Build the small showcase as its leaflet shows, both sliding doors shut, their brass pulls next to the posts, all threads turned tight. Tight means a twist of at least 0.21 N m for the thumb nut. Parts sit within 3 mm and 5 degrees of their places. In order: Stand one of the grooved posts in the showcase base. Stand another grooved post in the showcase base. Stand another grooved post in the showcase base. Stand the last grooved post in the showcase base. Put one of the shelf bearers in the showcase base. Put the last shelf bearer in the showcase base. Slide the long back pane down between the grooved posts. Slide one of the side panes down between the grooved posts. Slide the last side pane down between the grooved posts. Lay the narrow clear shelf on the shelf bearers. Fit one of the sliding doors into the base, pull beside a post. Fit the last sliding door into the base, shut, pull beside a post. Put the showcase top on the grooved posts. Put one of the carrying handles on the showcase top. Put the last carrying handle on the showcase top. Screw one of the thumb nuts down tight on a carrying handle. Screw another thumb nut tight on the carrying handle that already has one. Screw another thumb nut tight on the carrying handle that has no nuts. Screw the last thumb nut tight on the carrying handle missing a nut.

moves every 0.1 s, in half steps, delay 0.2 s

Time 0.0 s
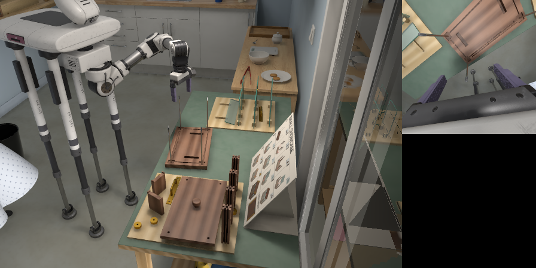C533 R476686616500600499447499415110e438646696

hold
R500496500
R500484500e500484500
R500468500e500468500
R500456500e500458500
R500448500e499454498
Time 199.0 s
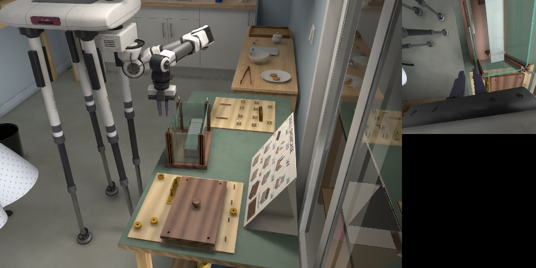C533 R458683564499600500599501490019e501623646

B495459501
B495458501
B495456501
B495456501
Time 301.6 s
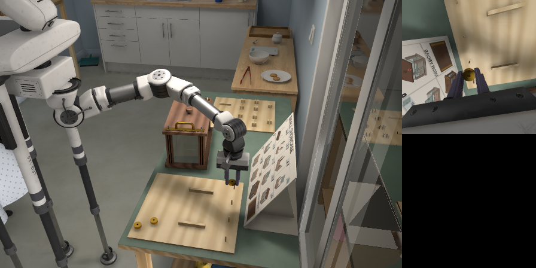C533 R526710488501600500401501515026e461637548

R485470606500474500500
R483472606500474500500
R483472606502476502500
R485472606502476502500
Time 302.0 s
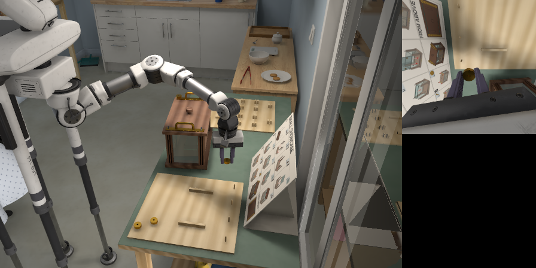C533 R523703511501600499400501495026e453630565

R485470606500474500500
R483472606500474500500
R485470606500474500500e452490552
R485470606500474502500e455512556
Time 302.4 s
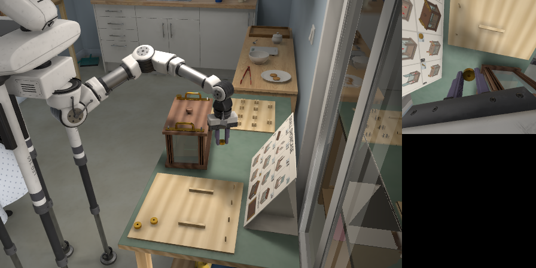C533 R519697535501600500403501476026e443624579

R485472608500474502500e456510550
R485472606500476500500e459496538
R483470606502476500500e457488532
R483472606502474500500
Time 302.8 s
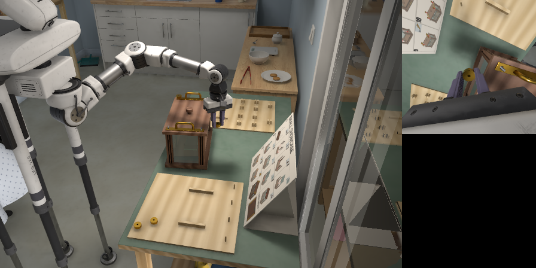C533 R516691558501600500410501457026e433624591

R485472606500474500500
R485472606500474500500
R485470606500474500500
R483470606502476502500
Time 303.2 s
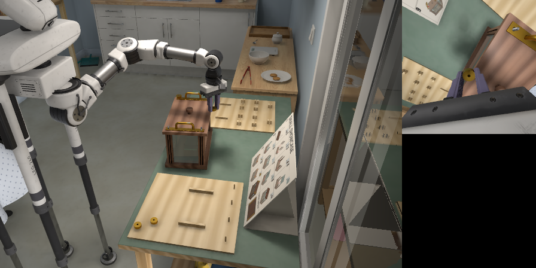C533 R513684582501600500420501441026e424622597

R483472606502476500500
R485474604500474500500
R486484594500476500500
R488500575502482500500
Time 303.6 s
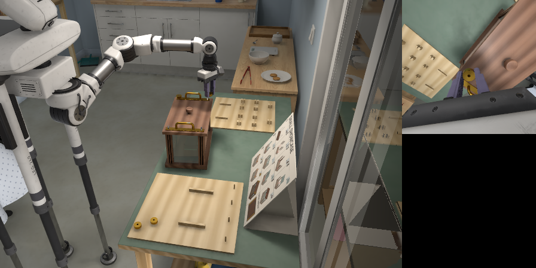C533 R509678605501600501432501426026e418621600

R494516545502490500500
R498524518500496500500
R500518504
hold
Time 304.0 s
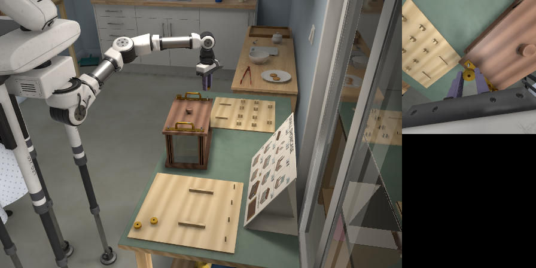C533 R507679619500600501441501419026e417622601

hold
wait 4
R500506500
R500514500
R500522500
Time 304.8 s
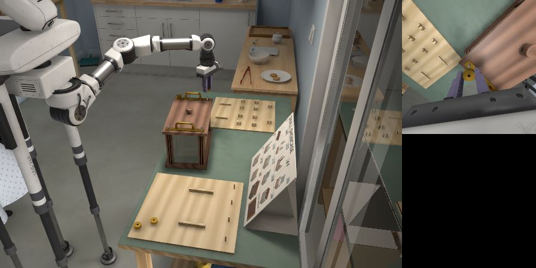C533 R507681619500600501441501419026e417624602

R500524500
R500522500498500500500
R500518500
R500514500
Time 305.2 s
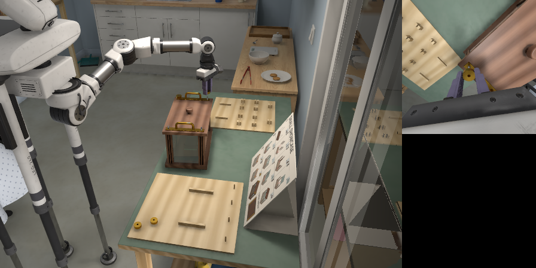C533 R507685619500600501441501419026e417625603

R500512500
R500510500
R500510500
R500510500
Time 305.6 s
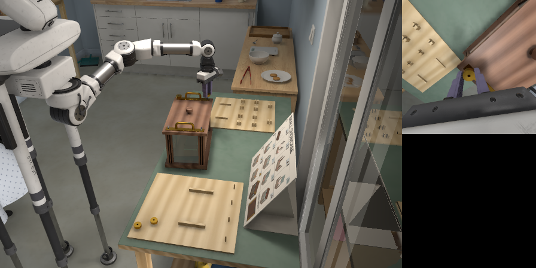C533 R507688619500600500441500419026e417627603

R500510500
hold
R500502500
hold
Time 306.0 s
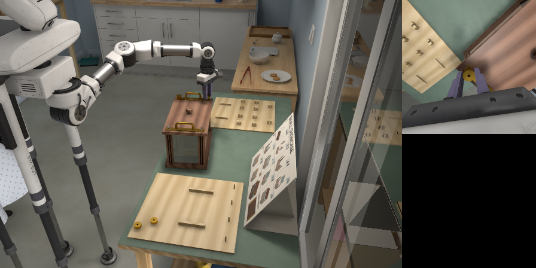C533 R507690619500600500441500419026e417628604

hold
R500500500500514500500
R500500500502534500500
R500500500502566498500
R500500500500594498500
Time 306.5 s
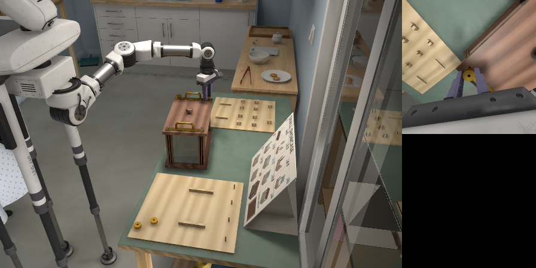C533 R507691619500600500438500421026e417628604

R500500500500606500500
R500500500500608500500
R500500500500608500500
R500500502500608500500
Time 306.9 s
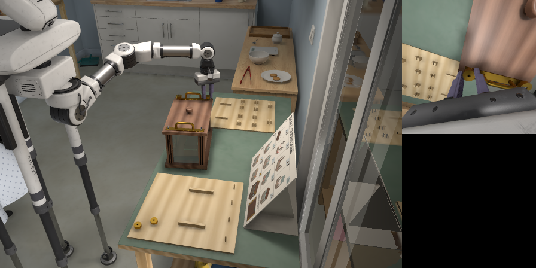C533 R507691619501600501407501463025e417630604

R500500502500608500500
R500500502500608500500
R500500502500610500500
R500500502500610500500
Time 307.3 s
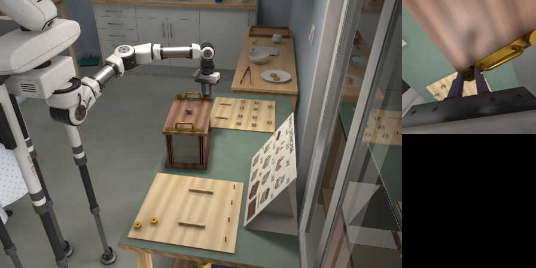C533 R507691619501600500415500552025e417633605

R502500502500608500500
R502500502500608500500
R502500502500608500500
R502500502500608500500
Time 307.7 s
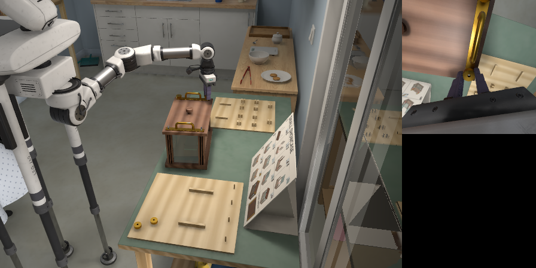C533 R507691619500600500471500596025e417635606

R502500502500608500500
R502500500500608500500
R502500500500608500500
R502500500500608500500
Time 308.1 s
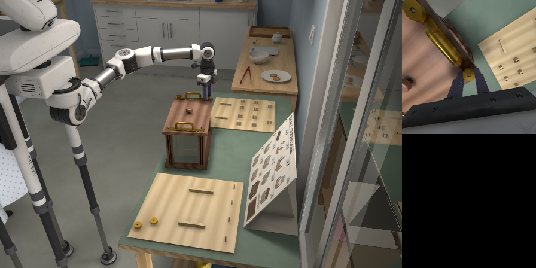C533 R507691619500600500559500581025e417637606

R502498500500610500500
R502498500500610500500
R502498500500608500500
R502498500500608500500
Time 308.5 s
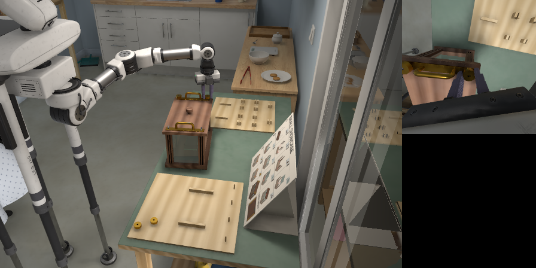C533 R507691619500600501599500512025e417638606

R502498498500608500500
R502498498500606500510
R502498498500588500507
R500498498500562500500
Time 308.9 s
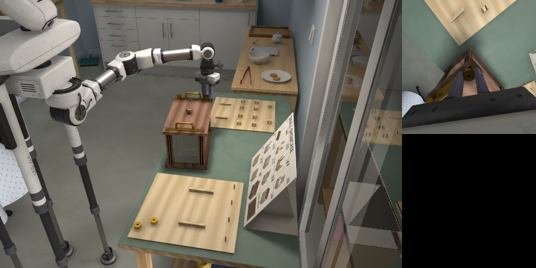C533 R507691619500600501577500436025e417640607

R500498498500534500500
hold
hold
hold
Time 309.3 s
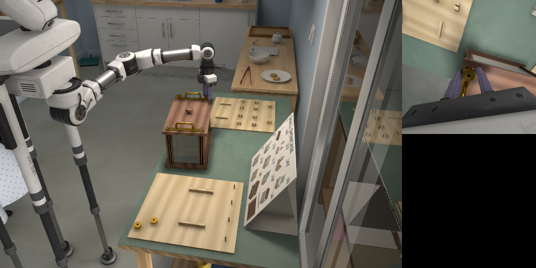C533 R507691618500600501537501407032e417640607

hold
hold
R500502500500484500500
R502502500500464500500
R502502500500434500500
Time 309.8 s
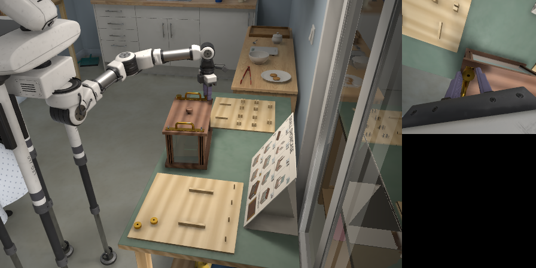C533 R507691618500600501538501408032e417640607

R500500502500408500500
R500500502500396500500
R500500502500392500500
R500500500500392500500
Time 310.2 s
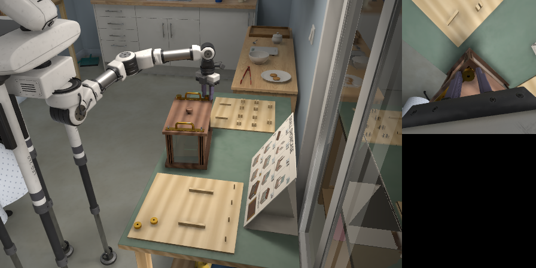C533 R507691619500600501581500442032e418640607

R500500500500392500500
R500500502500394500500
R500500502500394500500
R500500500500392500500
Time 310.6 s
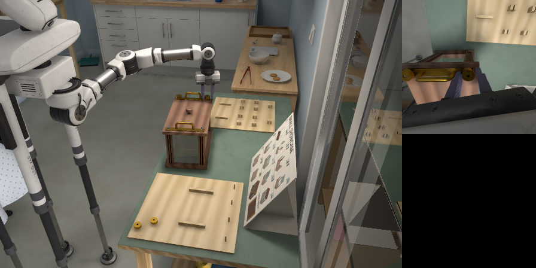C533 R507691619500600501598500520032e418638606

R498500500500392500500
R498500500500392500500
R498500500500392500500
R500498500500394500500
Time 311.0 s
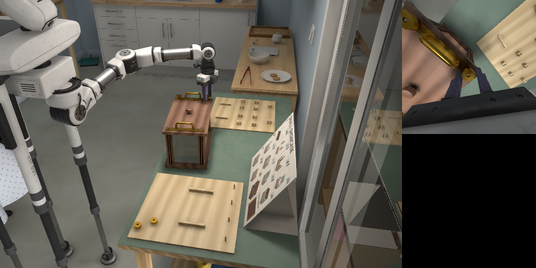C533 R507691619500600500553500585032e418637606

R500498500500394500500
R500500500500392500500
R500502500500392500500
R500500500502394500500
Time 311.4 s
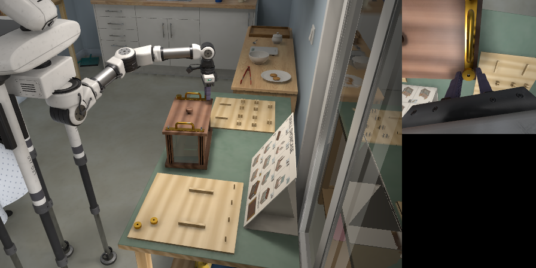C533 R507691619500600500475500597032e417635606

R498500500502394500500
R498500498500392500500
R500500498500392500500
R502500500500394500500
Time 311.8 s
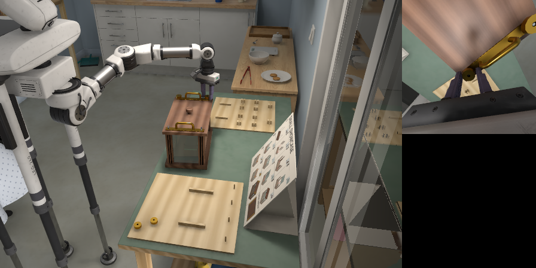C533 R507691619501600501412500548032e417633605

R502498500500394500500
R500500500500392500500
R500500498500392500500
R500500498500394500500
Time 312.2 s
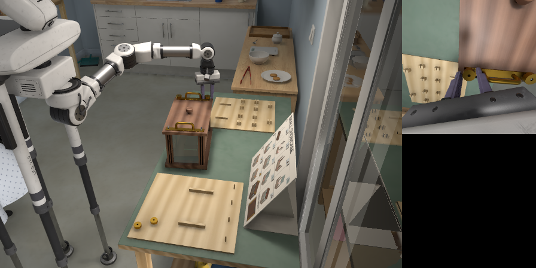C533 R507691619501600501405501470032e417630605

R500500498500398500482e500494498
R500500500500414500500
R500500502500438500500
R500500500500466500500
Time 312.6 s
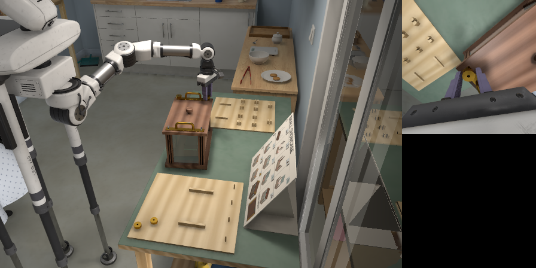C533 R507691618501600501454501411032e417628604

R500500498500492500500
R500500498500514500500
R500500500500536500500
R500500500500568500500
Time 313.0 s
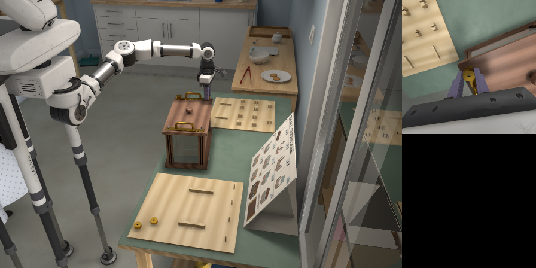C533 R507691619500600501472501404025e417627603

R500500500500594500500
R500500500500606500500
R500500500500608500500
R500500500500608500500
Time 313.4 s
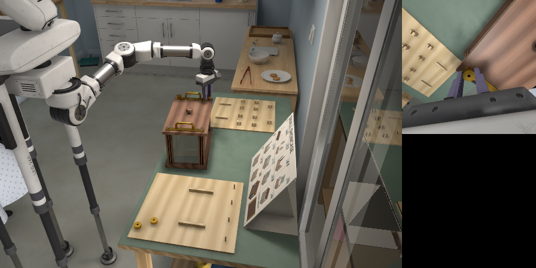C533 R507691619501600501425501434025e417629604

R500500500500608500500
R500500500500608500500
R500500500500608500500
R500500502500608500500
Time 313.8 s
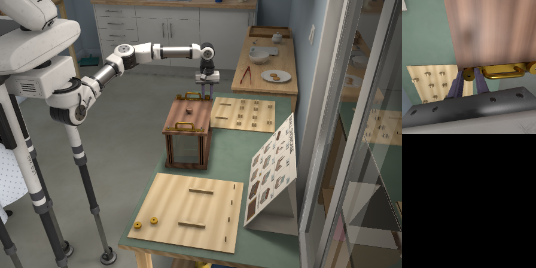C533 R507691619501600501400501509025e417631605

R500498502500608500500
R500498502500608500500
R500498502500608500500
R500498502500608500500
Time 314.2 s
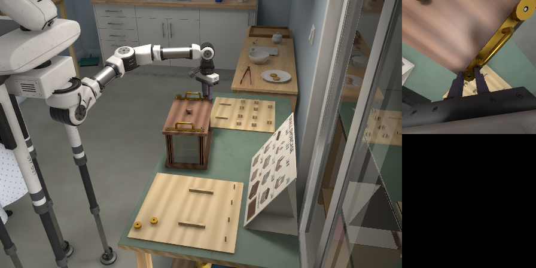C533 R507691619501600500439500579025e417634606

R502498502500608500500
R502498502500610500500
R502498502500610500500
R502498502500608500500
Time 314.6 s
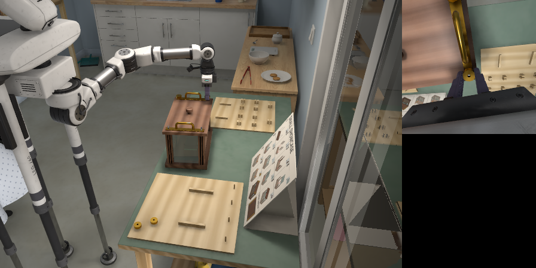C533 R507691619500600500517500599025e417636606

R502498502500608500500
R502498500500608500500
R502498500500608500500
R502498500500608500500
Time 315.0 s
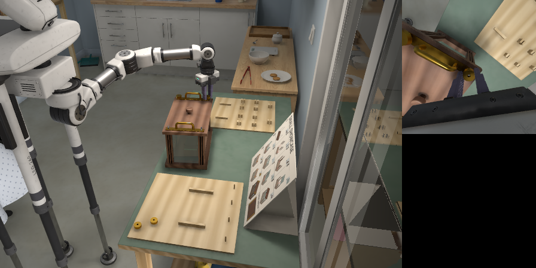C533 R507691619500600500584500555025e417638606

R502498500500608500500
R502498500500608500500
R502498500500608500500
R502498500500608500500
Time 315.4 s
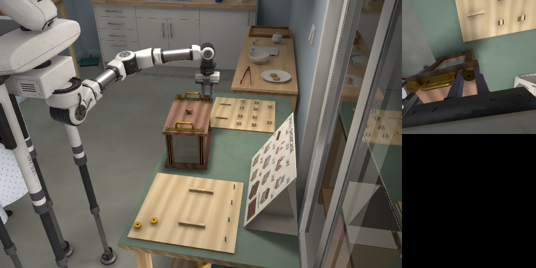C533 R507691619500600500599500486025e417639607

R502498498500606500510
R502498498500586500507
R502498498500562500500
R502498500500534500500
